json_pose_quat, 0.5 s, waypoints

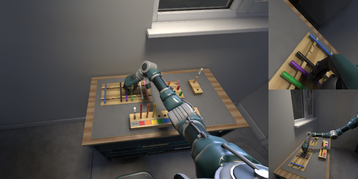R 626 -81 65, 12 -1 -99, 6 100 0, 18, tips 15 30 124, 24 63 125, 7 63 125, -10 40 66, -21 39 59. Base. Head -10 52. Camera 128 -16 716, 60 -11 -79, -17 -98 0
{"arm": {"position": [0.626, -0.081, 0.065], "rotation": [0.060, 0.030, 0.998, -0.003], "gripper": 0.018, "thumb": [0.015, 0.030, 0.124], "index": [0.024, 0.063, 0.125], "middle": [0.007, 0.063, 0.125], "ring": [-0.010, 0.040, 0.066], "little": [-0.021, 0.039, 0.059]}, "base": [0.000, 0.000, 0.000], "head": [-0.176, 0.908]}

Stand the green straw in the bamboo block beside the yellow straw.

{"arm": {"position": [0.626, -0.083, 0.037], "rotation": [0.060, 0.034, 0.998, -0.003], "thumb": [0.015, 0.029, 0.124], "middle": [0.007, 0.064, 0.125]}}
